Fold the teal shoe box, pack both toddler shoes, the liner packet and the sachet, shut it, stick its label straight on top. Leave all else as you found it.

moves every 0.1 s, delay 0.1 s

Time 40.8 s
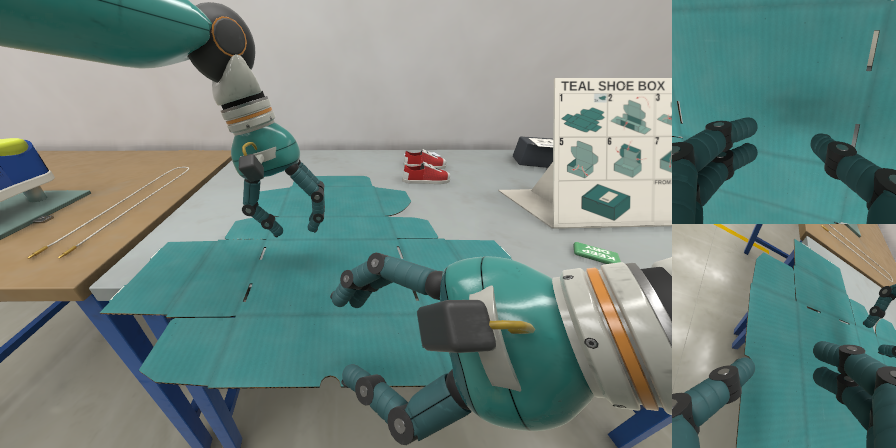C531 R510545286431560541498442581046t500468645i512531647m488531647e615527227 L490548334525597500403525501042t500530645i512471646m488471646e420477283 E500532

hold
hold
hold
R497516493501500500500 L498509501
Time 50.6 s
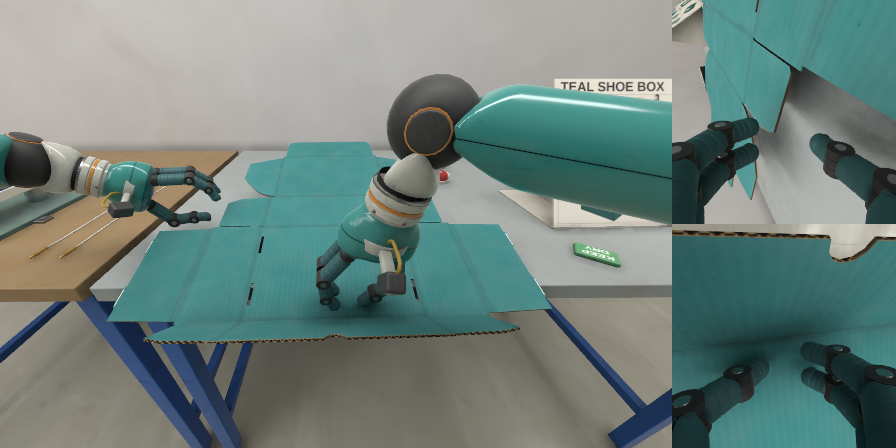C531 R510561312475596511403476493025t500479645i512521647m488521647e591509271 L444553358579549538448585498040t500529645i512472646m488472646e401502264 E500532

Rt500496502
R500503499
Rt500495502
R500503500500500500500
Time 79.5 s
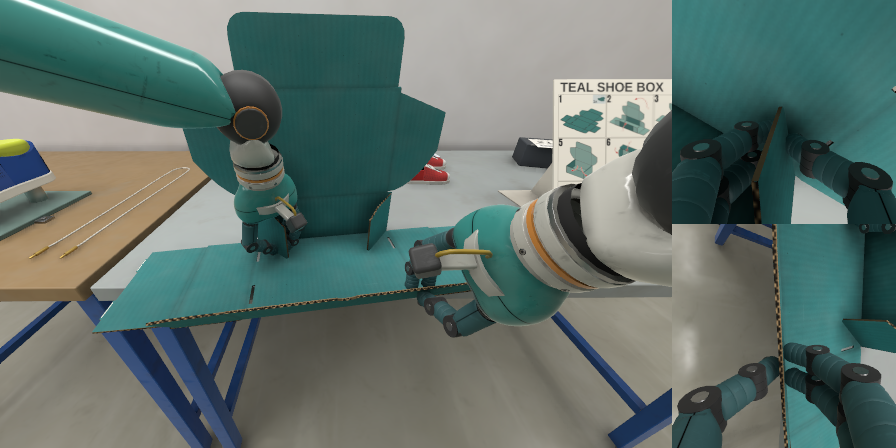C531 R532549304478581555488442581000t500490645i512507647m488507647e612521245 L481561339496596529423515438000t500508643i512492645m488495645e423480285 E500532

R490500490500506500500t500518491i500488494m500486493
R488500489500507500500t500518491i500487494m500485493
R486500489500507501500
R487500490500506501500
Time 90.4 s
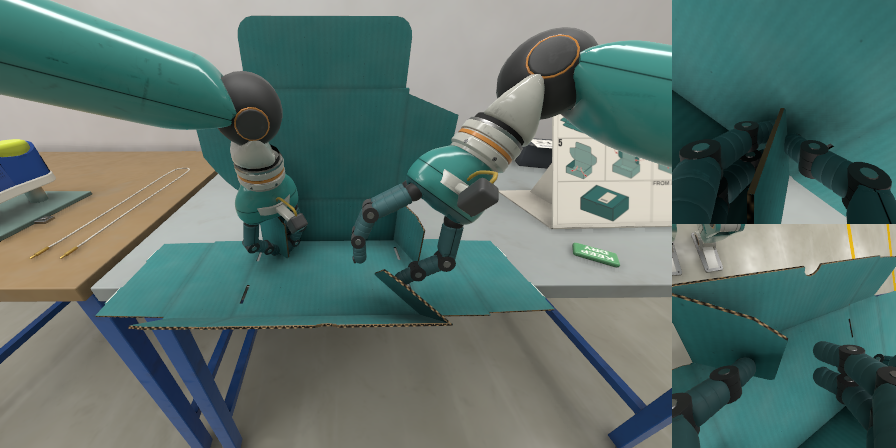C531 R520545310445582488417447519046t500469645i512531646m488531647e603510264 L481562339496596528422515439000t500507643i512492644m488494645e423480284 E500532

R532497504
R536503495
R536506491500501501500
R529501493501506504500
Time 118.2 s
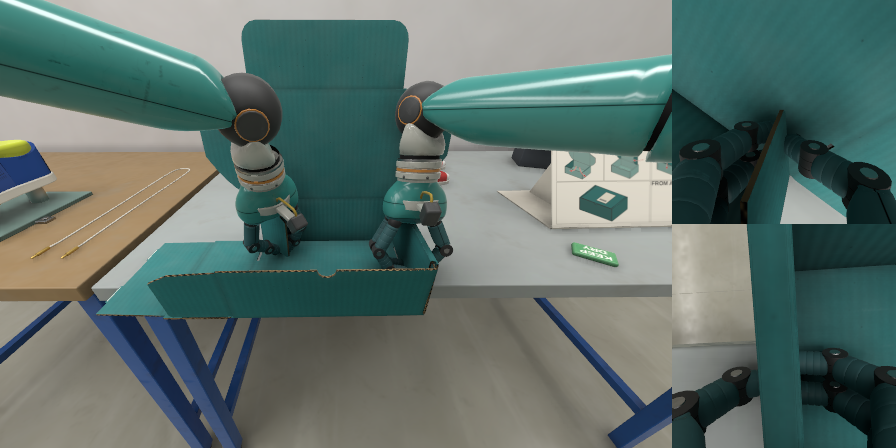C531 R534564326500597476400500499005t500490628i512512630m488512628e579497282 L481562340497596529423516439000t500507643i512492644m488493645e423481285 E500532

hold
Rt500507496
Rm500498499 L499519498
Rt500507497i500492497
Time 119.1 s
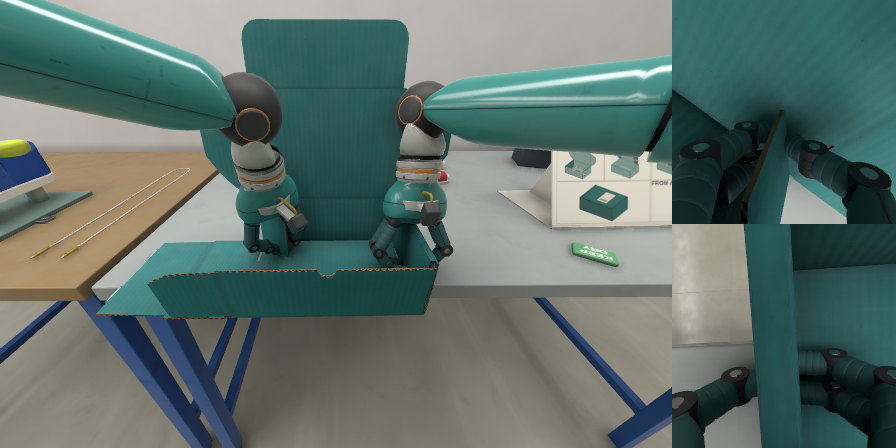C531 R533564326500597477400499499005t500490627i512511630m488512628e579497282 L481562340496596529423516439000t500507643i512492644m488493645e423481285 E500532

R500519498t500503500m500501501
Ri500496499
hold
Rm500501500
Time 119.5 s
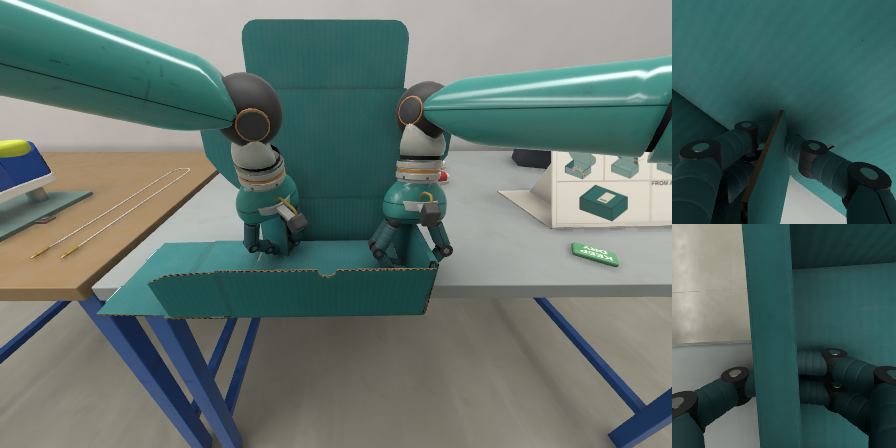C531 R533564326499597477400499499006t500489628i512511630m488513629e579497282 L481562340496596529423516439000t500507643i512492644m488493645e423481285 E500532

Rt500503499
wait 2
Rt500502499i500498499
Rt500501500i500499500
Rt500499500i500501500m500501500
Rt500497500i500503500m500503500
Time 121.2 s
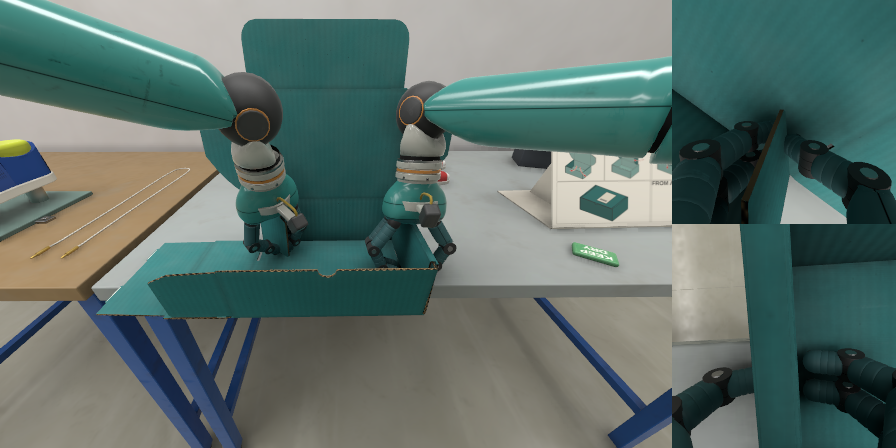C531 R533564327499598478400499499027t500478630i512521631m488521630e580497282 L481562339496596529423516439000t500507643i512492644m488493645e423481285 E500532

R505519497494500492500
R506519497494499490500
R506519496494499491500
R504519496494500494500 L499520498
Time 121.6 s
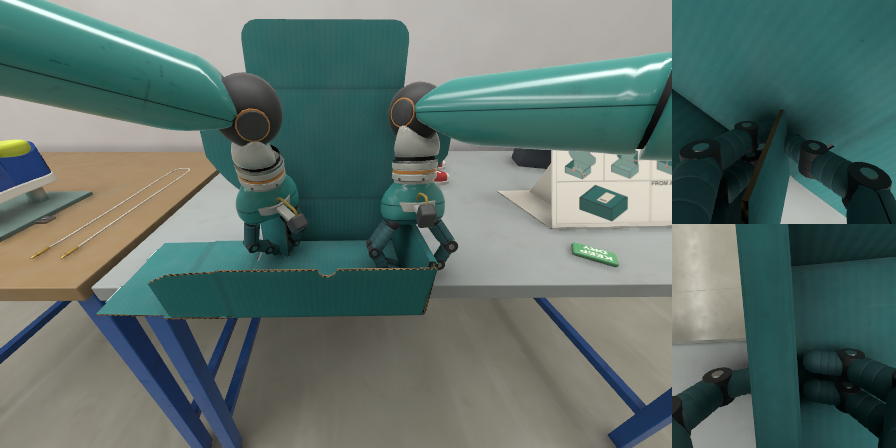C531 R534564327505597478400505500027t500478630i512521631m488521630e577496283 L481562340496596529423516439000t500507643i512492644m488493645e423481285 E500532

Rm500500502
hold
hold
R501513496494500499500m500500503
R499506496494500502500e497499501
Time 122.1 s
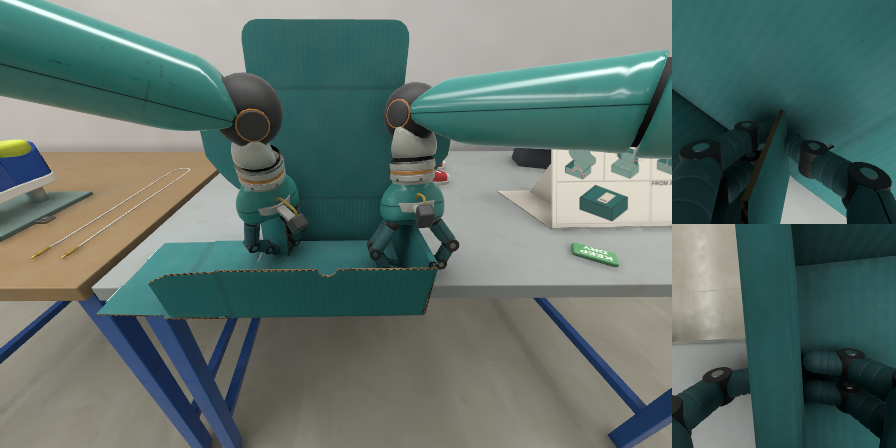C531 R535564327509597478400509500027t500478630i512521631m488521629e577496283 L481562340497596529423516439000t500507643i512492644m488493645e423481285 E500532

R498500497494499503500
R497494499496499504500
R496485500501500504500m500500499 L498519498
R496476501506500503500
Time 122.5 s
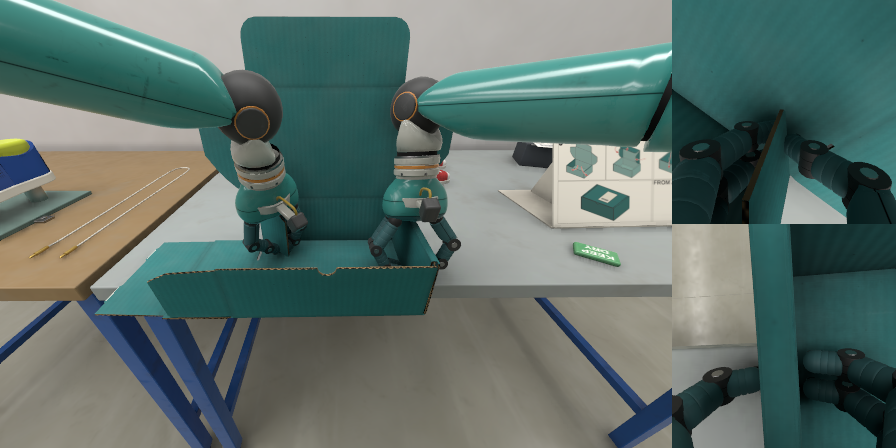C531 R534561325504597474400503499027t500478630i512521631m488521632e579495283 L481561339496596529422515439000t500507643i512492644m488493645e423480285 E500532

R498469502511500502500
R500465502514500501500
R505469504513500501500
R510479505510500500500 L498521498
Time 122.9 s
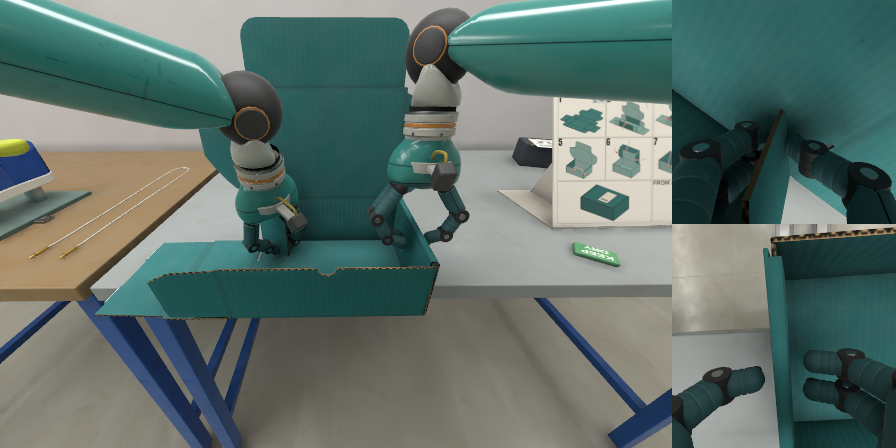C531 R533547326500600492400500499027t500478630i512521631m488521631e589490282 L481562339496596529422515439000t500507643i512492644m488494645e423480284 E500532

R510496505
R507510504500500500500
R503516503
R501514502
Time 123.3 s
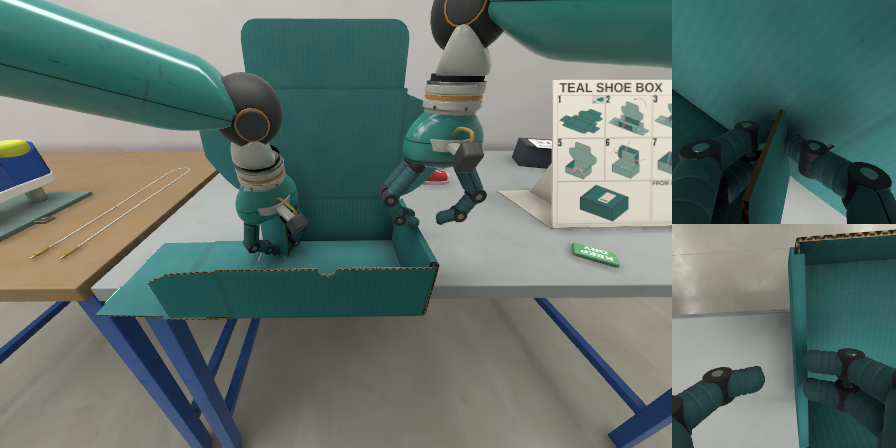C531 R537542328500600501400500499027t500478630i512521631m488521631e595488280 L481562339496596529422515439000t500507643i512492644m488493645e423481284 E500532

R501513502
Ri500501502
R502506502499500499500i500502503m500502503
R501500502t500504500i500499503m500499503
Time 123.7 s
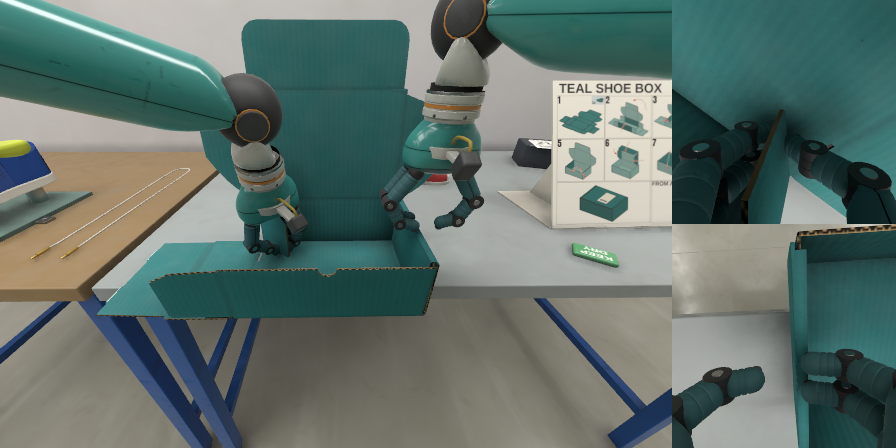C531 R537543328499600502400499499025t500478630i512520628m488519628e595489280 L481562339497596529422516439000t500507643i512492644m488493645e423481285 E500532

R492495504t500505500i500497502m500497502
R480492507t500505500i500496501m500495501 L498520498
R465494512t500504500i500495500m500495500 L498519498
R455501514t500503500i500495500m500494500
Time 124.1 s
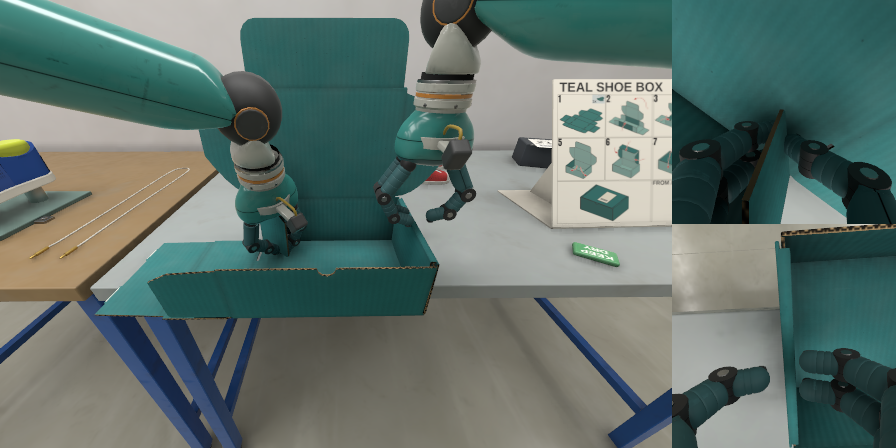C531 R533540329500600501400500499019t500482630i512518631m488517631e591487282 L481562339496596529422515439000t500507643i512492644m488493645e423481285 E500532

R461513512t500503500i500495500m500494500
R473527509t500503500i500495500m500494500
R487542505t500503500i500495500m500494500
R496549503t500504500i500495500m500494500
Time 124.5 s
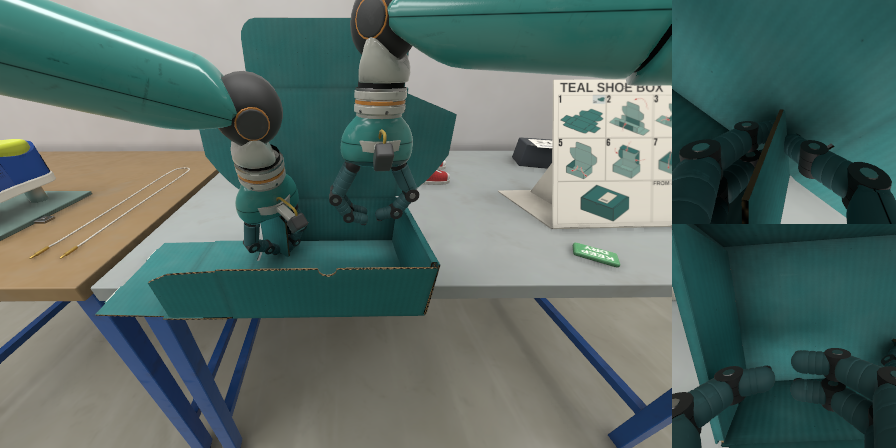C531 R517545333500600501400500499010t500485630i512513631m488511631e574488286 L481562339497596529422515439000t500507643i512492644m488493645e423481284 E500532

R500543501t500504500i500495500m500495500
R500531501t500504500i500495500
R501523501t500505500i500496500
R500519501t500505500
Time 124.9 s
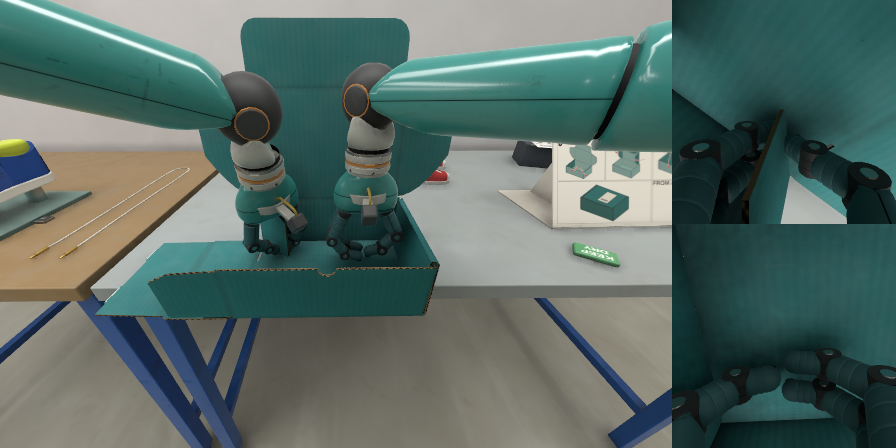C531 R516562334500600501400500499000t500490630i512507631m488505631e570496283 L481562339496596529422515439000t500507643i512492644m488493645e423481284 E500532

R500512501t500501499i500499499m500498499
Rt500502498i500498499m500497499
R501509501t500504497i500496498m500495498
Rt500506497i500495498m500495498 L498520498
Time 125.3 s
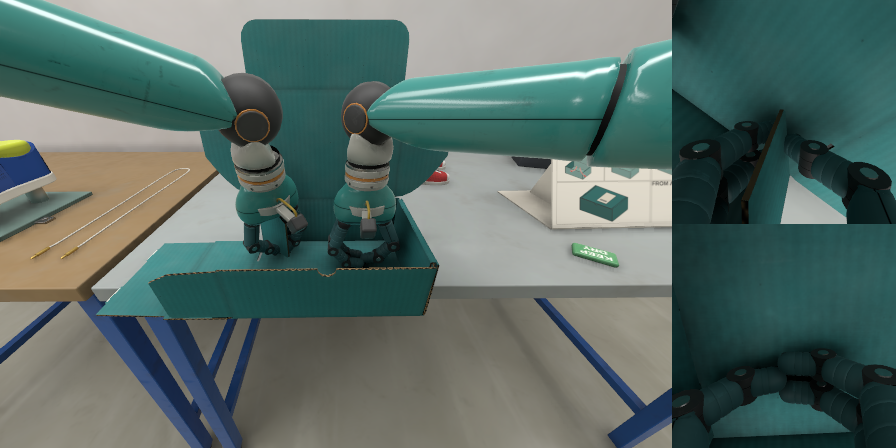C531 R515565334500600501400500499000t500493629i512504630m488504630e569498283 L481562339497596529422516439000t500507643i512492644m488493645e423481285 E500532

R502508501
R503512501 L498519498
R503516501
R503519501
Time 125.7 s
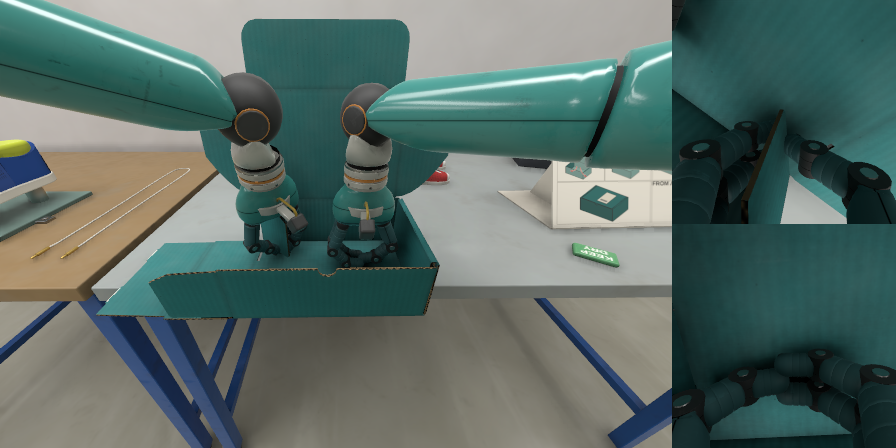C531 R515566334499600501400499498000t500495626i512502627m488501628e569498283 L481562339497596529423516439000t500507643i512492644m488493645e423481285 E500532

R504520501
hold
hold
R504520501 L499516498t500494498i500506499m500505498
L499512498t500501500i500501500m500501500
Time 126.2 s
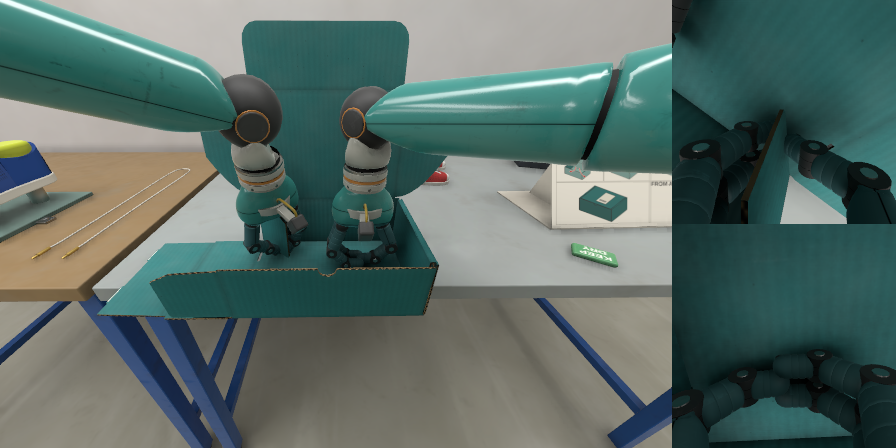C531 R515566334499600502400499498000t500495625i512501625m488501626e569498283 L481562340497596529423516439000t500507643i512492644m488493645e423481285 E500532

R505518501 L499509498t500502500i500499500m500499500
R505517501 L499506498t500503500i500498500m500498500
L500502499t500504501i500497501m500497500
R505516501 L500499500t500511502i500491502m500489500
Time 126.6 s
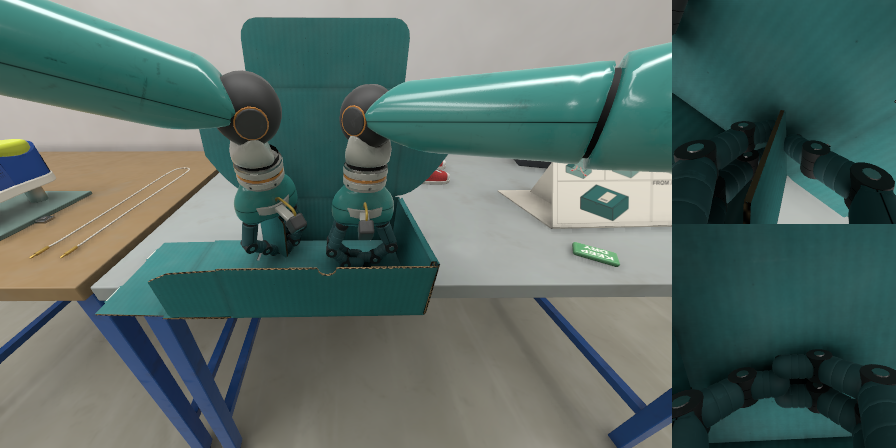C531 R515566334499600501400499498000t500495624i512501625m488500626e569498283 L481561338496596528422515439002t500508642i512489644m488491646e423481285 E500532

L500496500500504500500t500523503i500479502m500480500
L500495500502508499500t500528502m500480501
L500497499504512499500t500525500i500487501
R505518501 L500499498504515499500t500509500
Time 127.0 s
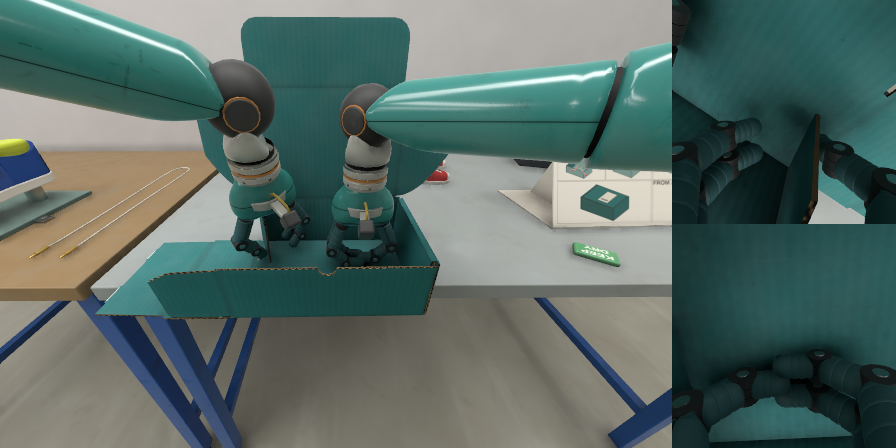C531 R515566334499600502400499498000t500495625i512501626m488501626e569498283 L481559338499595530418516446043t500532645i512472646m488473647e420479284 E500532

L500499497504517498500t500498500
R505519501 L499499497504517498500t500493500
R505520501 L499500498504517498500t500494500
L500500498504517498500t500495500e486495495
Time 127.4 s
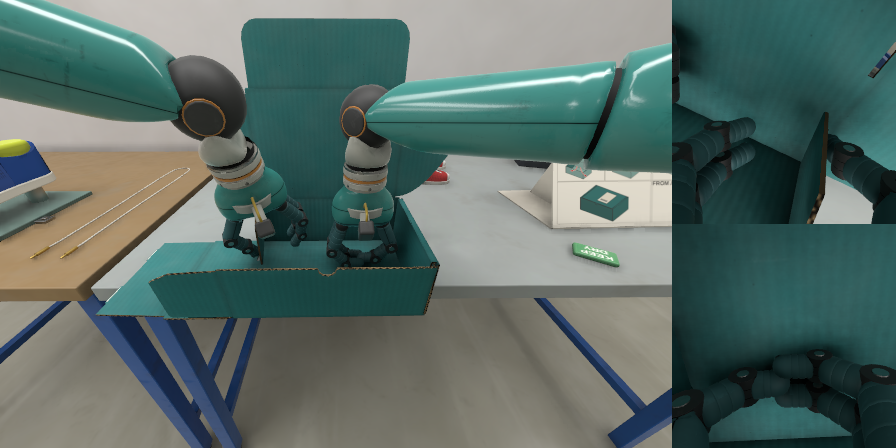C531 R515566334499600502400499498000t500495625i512501626m488501626e569498283 L481557336510593536407521470049t500535645i512470647m488469647e413478282 E500532

L500500498505517498500
L500499498505517498500
L500499498504517498500
L500499498504517498500
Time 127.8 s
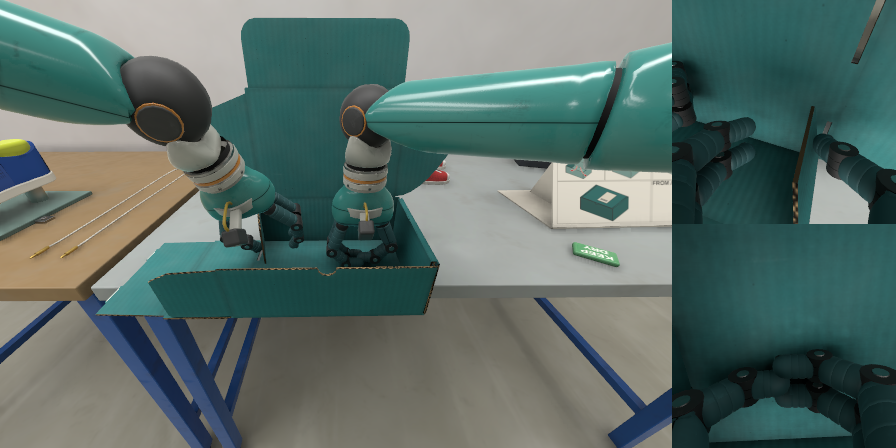C531 R515566334499600502400499498000t500495625i512501625m488501626e569498283 L481555334522589539403525497046t500532645i512470647m488469647e407475279 E500532

L500499499505517498500t500500501
L499499499505517498500
L499498499504517499500
L500498499504517499500e493491496
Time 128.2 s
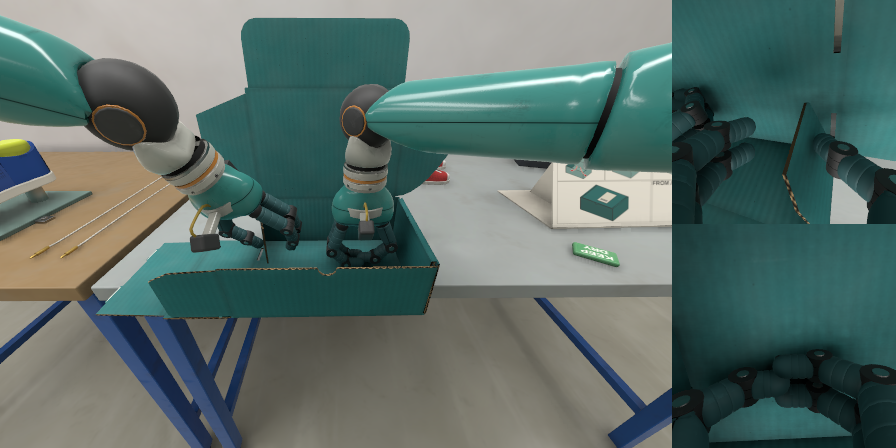C531 R515566334499600502400499498000t500495625i512501625m488501626e569498283 L481554333533586539406527521046t500532646i512470647m488469647e401474276 E500532

L501498498504517498500t500500499
R505519501 L500499498504517498500
L502500500505516497500t500500499
L505499504505513497500e499497500
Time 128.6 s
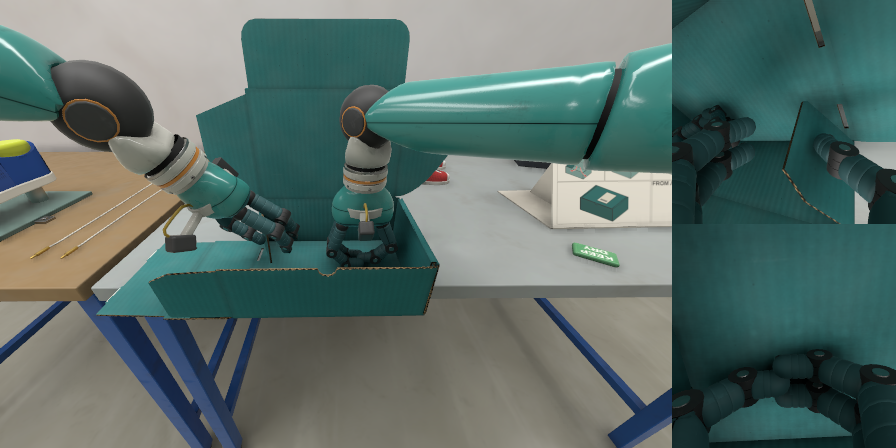C531 R515566334499600502400499498000t500495625i512501625m488501626e569498283 L481552331546582534417526550047t500533645i512470647m488469647e398470274 E500532

L512500510505505494500e504504503
L518501516506499492500
L516504517506497494500
L510503515505497497500
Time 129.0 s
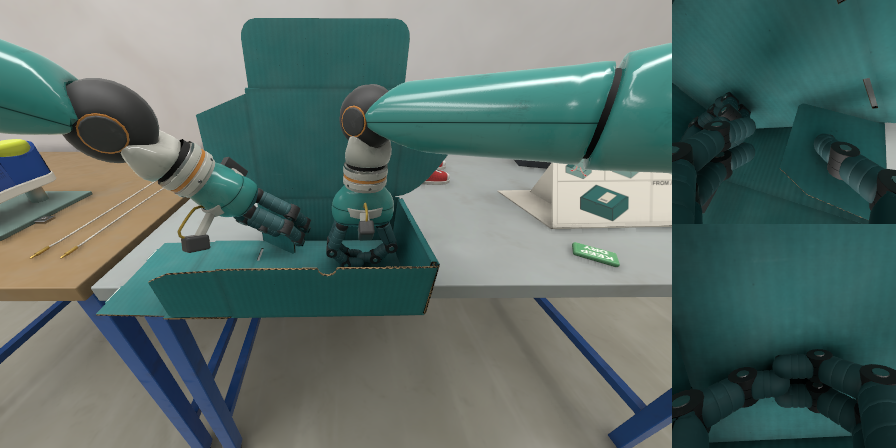C531 R515566334499600502400499498000t500495625i512501625m488501626e569498283 L487551335555574538423528557047t500533645i512470647m488469647e399472274 E500532

L502502507502498500500
L494503499499499503500
L484503493496501507500
L475503489495503510500
